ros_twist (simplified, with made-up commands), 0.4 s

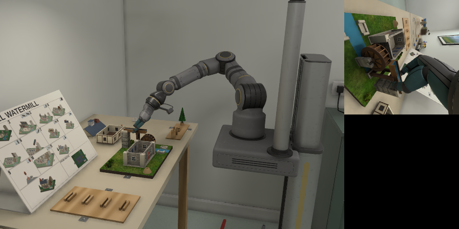R 508 104 93, 59 4 -81, -4 100 2, 9, tips 12 23 104, 13 53 106, 5 37 54. Base. Camera 29 1315 566, 25 -92 -30, -97 -26 1

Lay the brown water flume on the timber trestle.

twist: {linear: {x: 0.000, y: 0.000, z: 0.000}, angular: {x: 0.00, y: 0.00, z: 0.00}}
gripper: {position: 0.020}
thumb: {thumb_x: 0.001, thumb_y: -0.013, thumb_z: 0.000}
index: {index_x: -0.001, index_y: 0.023, index_z: -0.002}
middle: {middle_x: 0.000, middle_y: 0.001, middle_z: 0.011}
cmd_vel: {linear: {x: 0.000, y: 0.000}, angular: {z: 0.000}}
